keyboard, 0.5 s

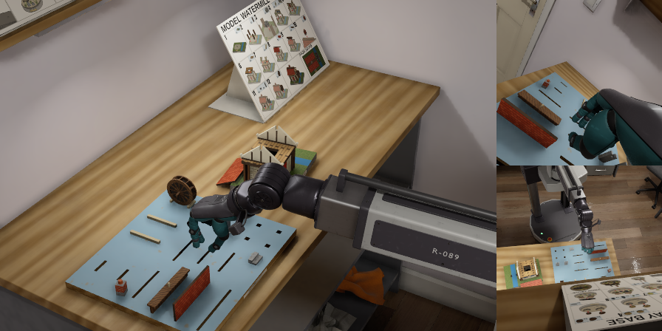R -103 995 1195, -14 99 7, -86 -15 48, 16, tips 15 32 122, 24 64 123, 6 63 122, -8 32 78, -18 32 71. Base. Camera 1954, -1 56 83, 100 2 0

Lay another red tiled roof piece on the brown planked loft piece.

> a24 f21 s62 k3 e1 l7 x1
